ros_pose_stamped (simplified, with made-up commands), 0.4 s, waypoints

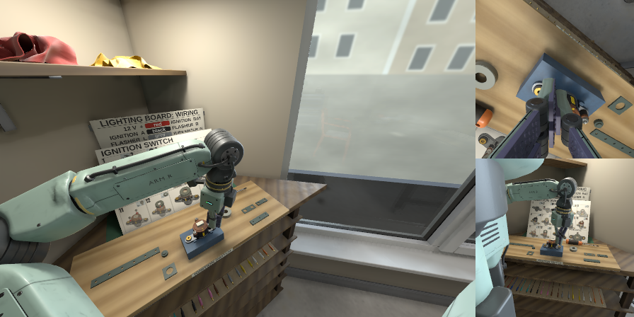R 553 -138 104, 13 12 -98, -67 75 0, 0. Base. Camera 236 -44 484, 77 -43 -47, -48 -87 0
pose: {position: {x: 0.5527, y: -0.1381, z: 0.1040}, orientation: {x: -0.355, y: 0.930, z: 0.030, w: 0.083}}
gripper: {position: 0.0000}
base: {forward: 0.0000, left: 0.0000, turn_left: 0.000}

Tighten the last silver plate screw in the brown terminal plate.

pose: {position: {x: 0.5522, y: -0.1362, z: 0.1020}, orientation: {x: -0.287, y: 0.954, z: 0.025, w: 0.084}}
base: {forward: -0.0001, left: 0.0001, turn_left: 0.000}
